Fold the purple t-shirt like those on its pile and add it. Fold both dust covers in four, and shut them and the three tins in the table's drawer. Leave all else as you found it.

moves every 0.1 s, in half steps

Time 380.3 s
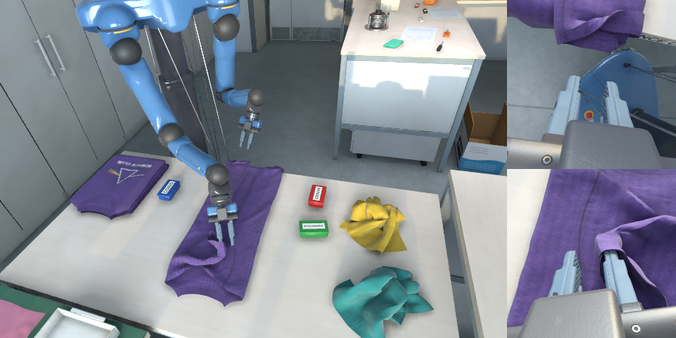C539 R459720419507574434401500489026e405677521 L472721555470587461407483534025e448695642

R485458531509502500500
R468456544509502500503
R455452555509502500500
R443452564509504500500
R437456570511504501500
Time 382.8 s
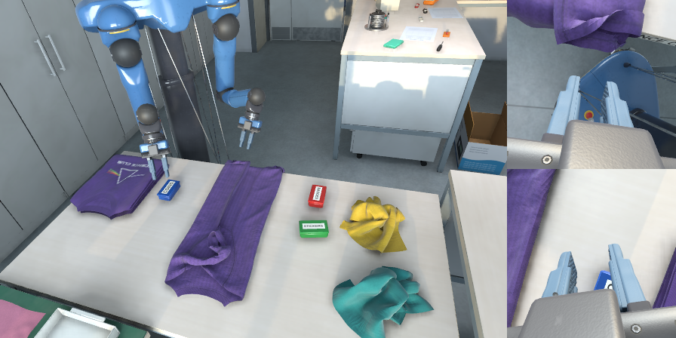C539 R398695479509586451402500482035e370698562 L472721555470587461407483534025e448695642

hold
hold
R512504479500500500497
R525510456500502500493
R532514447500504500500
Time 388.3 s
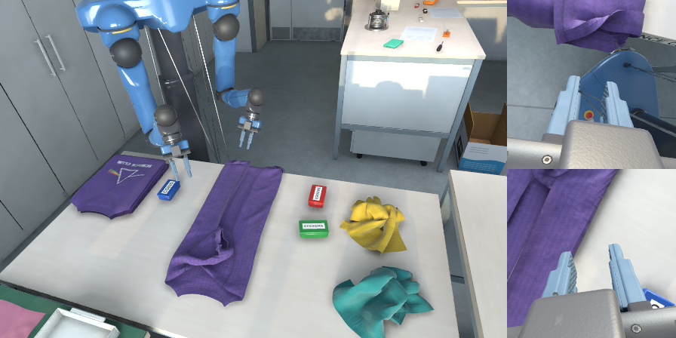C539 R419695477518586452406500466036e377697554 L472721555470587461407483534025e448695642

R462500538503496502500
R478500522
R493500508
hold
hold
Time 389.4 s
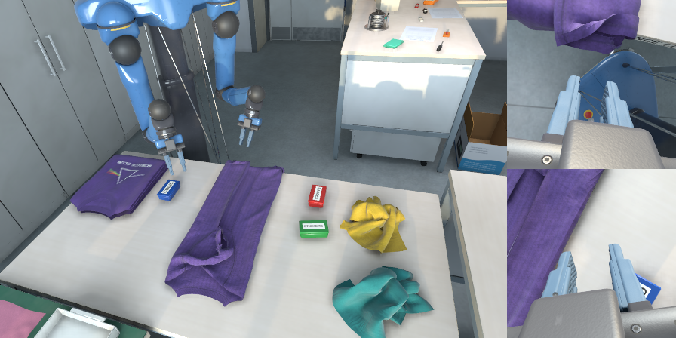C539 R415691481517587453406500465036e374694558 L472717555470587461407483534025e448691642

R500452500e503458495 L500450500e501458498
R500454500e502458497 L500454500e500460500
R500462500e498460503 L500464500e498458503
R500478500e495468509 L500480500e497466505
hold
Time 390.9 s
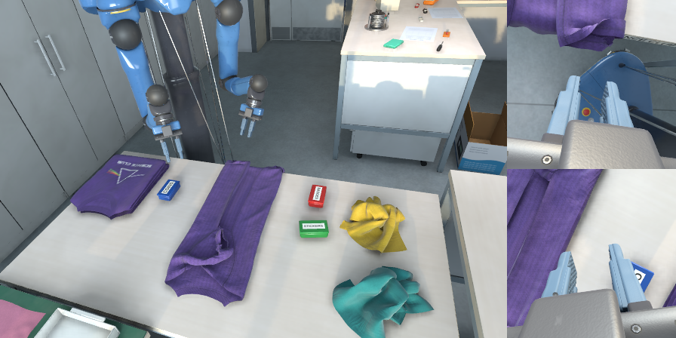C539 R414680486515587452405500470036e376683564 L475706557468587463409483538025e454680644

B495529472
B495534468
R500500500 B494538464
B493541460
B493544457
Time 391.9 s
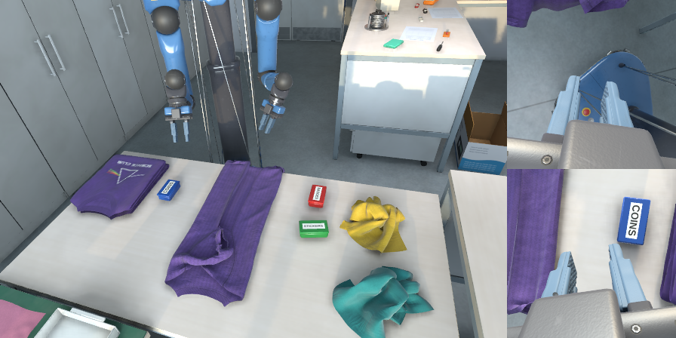C539 R415680516499587450400500502036e404683601 L496706563458587476427483566025e503680652

B492554448
B492554448
B492553448
B492553449
B492551451
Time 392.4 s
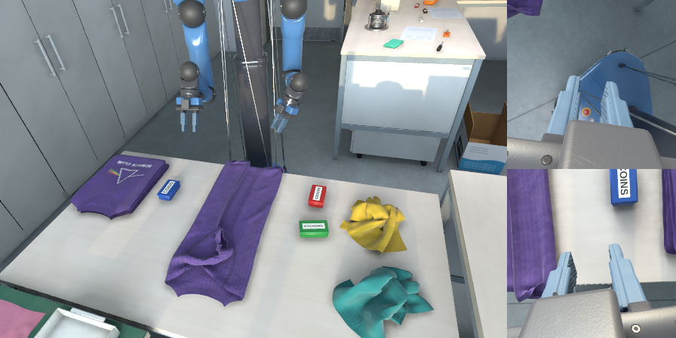C539 R421680533489587451403500522036e427683619 L509706563453587485441483579025e535680649

B492549453
B493547455
B493544458
B494540462
B494536465
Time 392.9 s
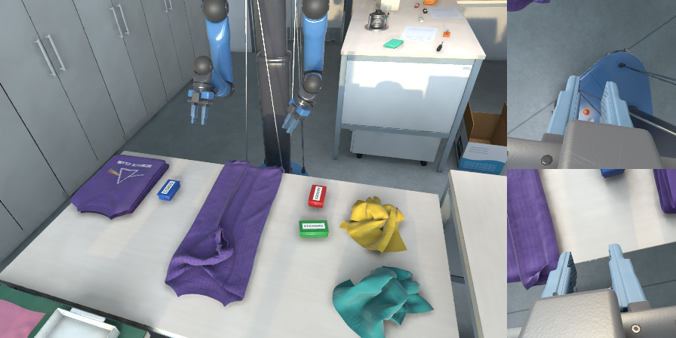C539 R428680546481587454408500538036e449683630 L521706561451587492455483588025e560680642

B495532469
B495528473
B496523477
B496519482
B497514487
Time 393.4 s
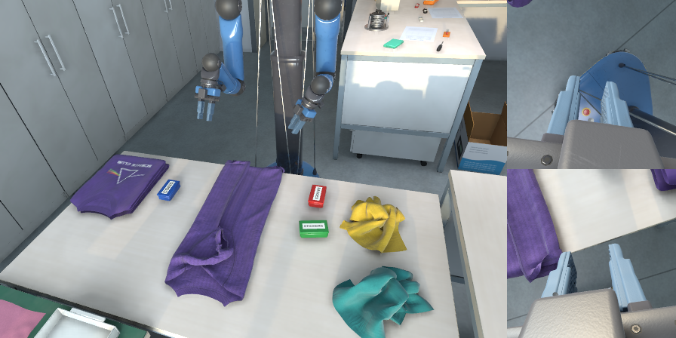C539 R433680552477587456411500546036e462683635 L526706559451587497463483591025e574680635

B498509492
B499503496
hold
hold
hold
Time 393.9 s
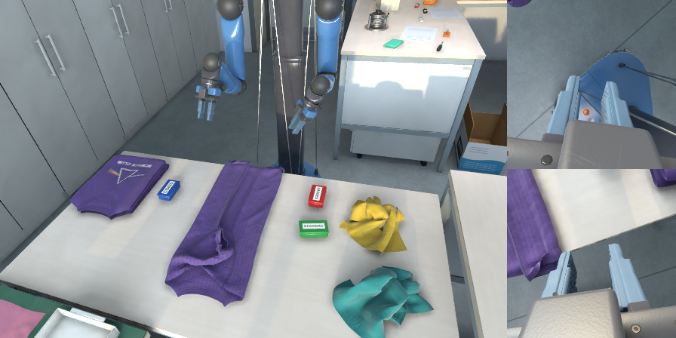C539 R433680554476587456412500547036e464683636 L526706559451587497464483592025e576680634

hold
hold
hold
hold
hold
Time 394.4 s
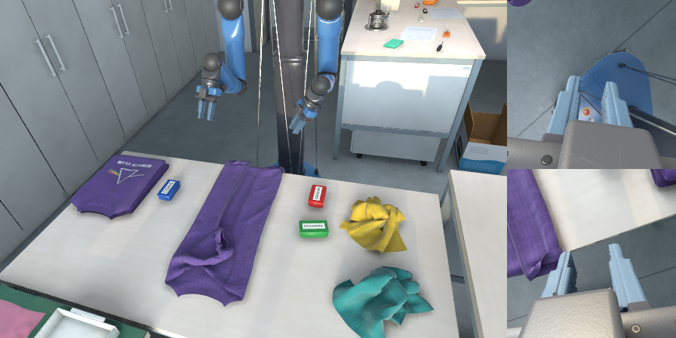C539 R434680553476587456412500547036e465683636 L527706559451587497464483592025e576680634

R503504497501494502500 L496500495499502498500
R509506495503490503497 L494500489497504497500
R510508492505486502500 L493500486496506495500
R510508492505484502500 L490500484496506495500
R510508492504484505500 L488500485496506495500
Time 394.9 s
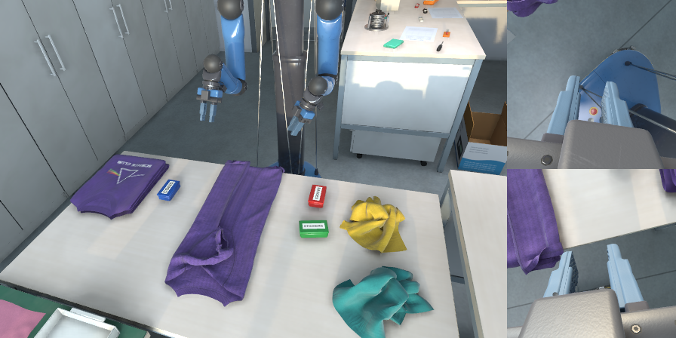C539 R435682552479588457408496538033e465683635 L525706556454589497467486594025e576681630

R511510490504484505500 L490500484496508495497
R511512490506482504500 L490500482496508495500
R513510489506480504497 L489502481496508495500
R513512489506478504500 L488502479495508493500
R513514489506478506500 L488502479495510493500
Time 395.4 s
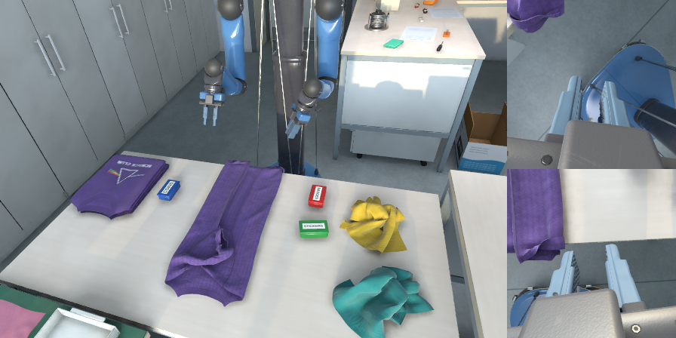C539 R439685549483589458402490518030e465683634 L521707551459591497475492596022e574682622

R513514489506478506500 L486502479495510493500
R515514488506476506496 L486502477493510492497
R515514488506474506500 L488502477493510492500
R514516487506474506500 L486500477495510493500
R514516487506474506500 L485502476495510491500
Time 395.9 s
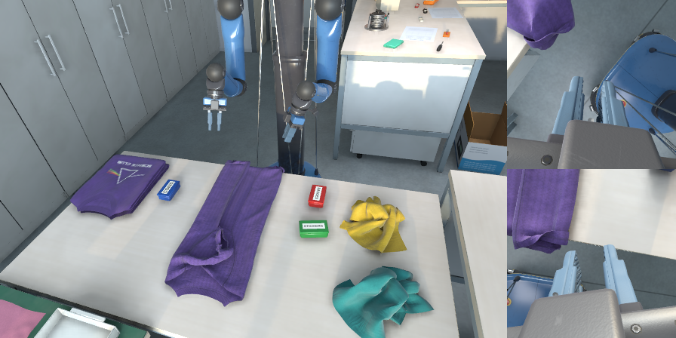C539 R443690545487591460402483493026e465683633 L517708544466594496484499599019e571683614

R514516487507474508496 L485502476493512492500
R514518487507474508500 L487504475493512492500
R512518487508472506500 L487504475493510492496
R512518485508472506500 L487504475493512492500
R514518485507470508495 L486504473493512492495
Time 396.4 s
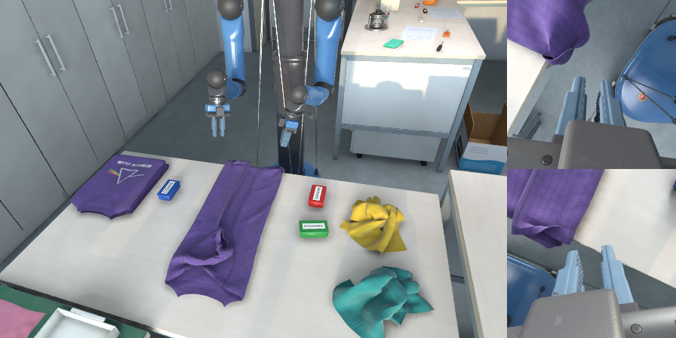C539 R447695541491593464409478466017e464682630 L514709537473596493496506600014e567683606

R514520485507470508500 L484504474492512490500
R512520485509470507500 L486504473492512490500
R512520485509470507500 L487504475495512491500
R510520486509470507496 L487504475493512492497
R510520486509470507500 L486506473492512490500
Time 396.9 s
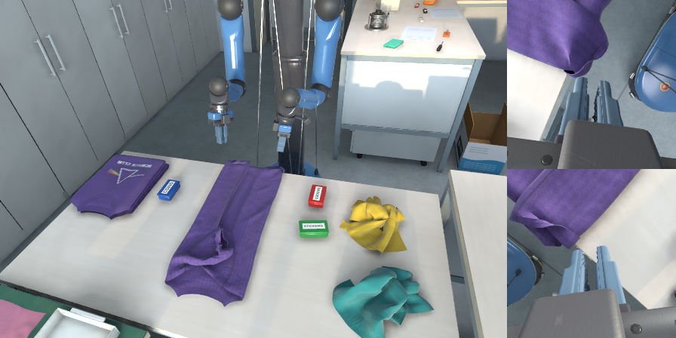C539 R450701537494595470425476439013e464681626 L510710530481598489509513599011e562683599

R510520486507470508500 L486506473492512490500
R510522486507470508500 L486504473492514490500
R507520485510470509496 L487506475492514490500
R507520485510468509500 L487506475493512492500
R507522485509468507500 L487506475493512492497
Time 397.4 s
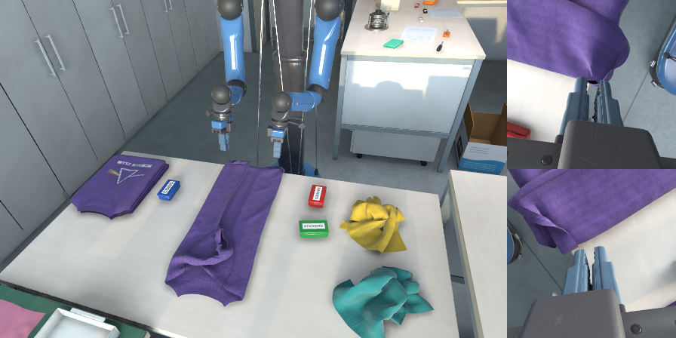C539 R452707533494597476449477418008e465680621 L506712522488598485522518596011e557681593

R507520485507470508500 L489506474492512490500
R505520485507472508500 L488506477492512490500
R504522486508478504500 L488506477495510493500
R505522483507486502503 L488510477499506496496
R504522482504494501503 L487512475501502497500
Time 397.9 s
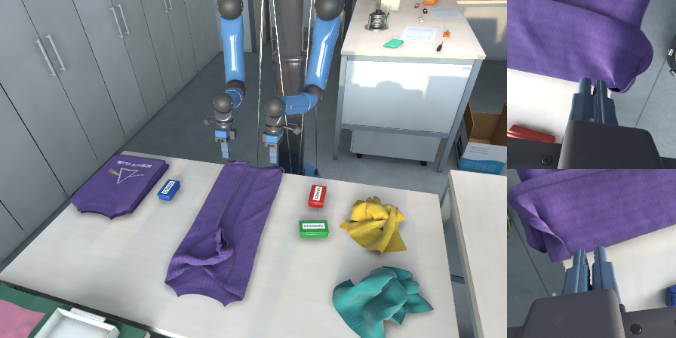C539 R454713528494598482468481407008e465678616 L502715515494598481532520593003e553679588

R504522482504498499503 L488514477504500499500
R504522482504500499495 L488516477506500498500
R504522482504500499489 L486518479506500498495
R503520484504500499500 L489518481504500499500
R504520488504500499500 L492518484502500499500
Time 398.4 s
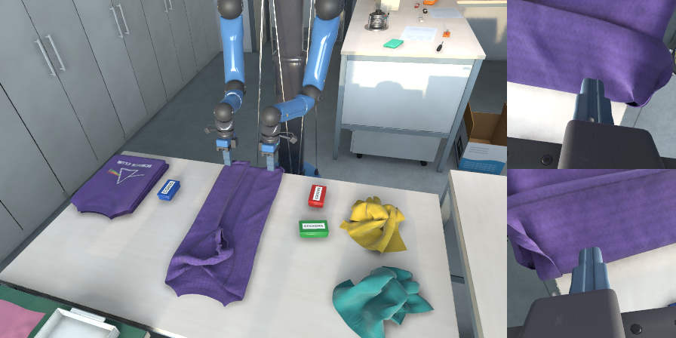C539 R455720523495599486468485406000e464676610 L499720509495599486532515593000e548676581

R502518489504500499500 L493518487504500499500
R501516491504500499500 L494514489504500499500
R501516496 L497514492
R501514496502500499500 L498514494502500499500
R501512497 L499510496
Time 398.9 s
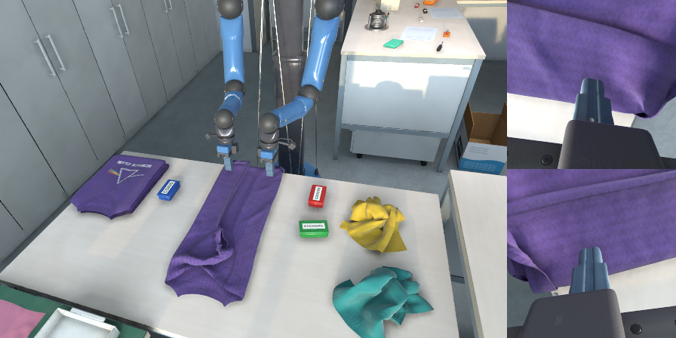C539 R455724521496599489468488406000e464675607 L498724507496599489533512594000e546675578

R501510497 L499510498
R499512498 L499510498
R499510498 L499510498
R500508500502500499500 L499510498502500499500
R500508500 L500508500
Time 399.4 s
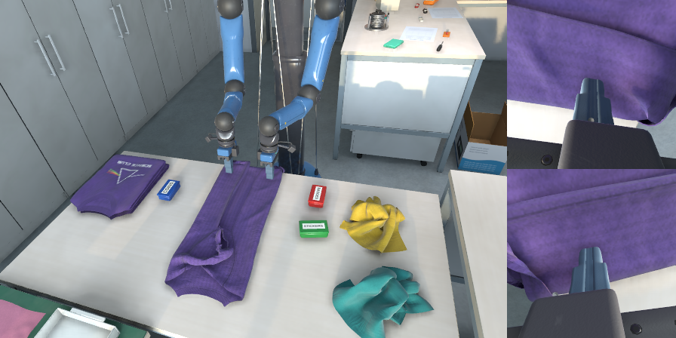C539 R455727521496599490468489406000e464675606 L498727506497599490533511594000e546674577

R499506498 L500506500
R500506500 L500508500
R498506501 L500506500
R498506501 L500504500
hold
